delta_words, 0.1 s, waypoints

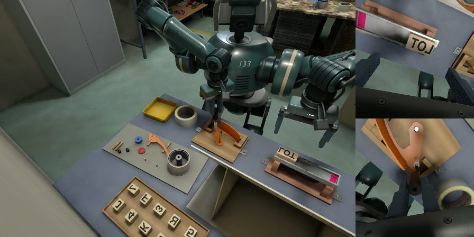R 102 556 600, 1 100 0, -92 1 -38, 21. L 319 503 413, 0 100 0, -87 0 49, 110. Base. Camera 1513, -5 70 71, 100 7 0

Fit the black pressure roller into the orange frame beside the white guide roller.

R down 11 tipaway 0 close 6 B501500500
